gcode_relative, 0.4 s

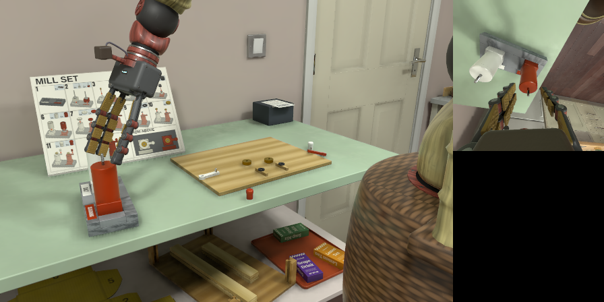R 529 390 1013, -6 49 -87, -98 -20 -4, 60. Camera -176 615 1253, 77 -55 -33, -59 -81 -2

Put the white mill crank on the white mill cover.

G91 G1 X4.9 Y-24.5 Z3.5 A-2.6 B-7.7 C14.7 S59.6
